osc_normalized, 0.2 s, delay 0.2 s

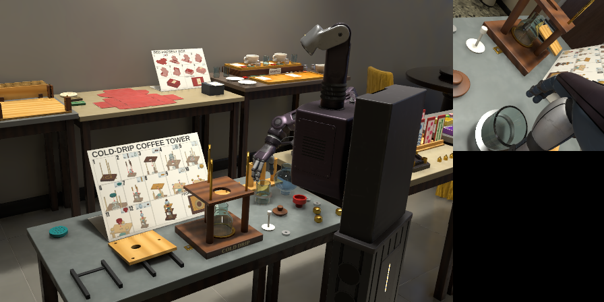R 430 -267 111, 1 0 -100, 10 99 0, 78, tips 12 -6 104, 20 85 105, 5 84 105, -8 34 55, -18 32 50. Base. Camera -497 1104 777, 60 -73 -33, -77 -64 3

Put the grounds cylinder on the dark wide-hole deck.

[0.003, 0.003, -0.079, 0.000, 0.000, 0.000, -0.53, 0.001, 0.025, 0.001, -0.001, -0.024, 0.001, 0.000, -0.027, 0.000, 0.000, 0.000, 0.000, 0.000, 0.000, 0.000, 0.000, 0.000, 0.000]
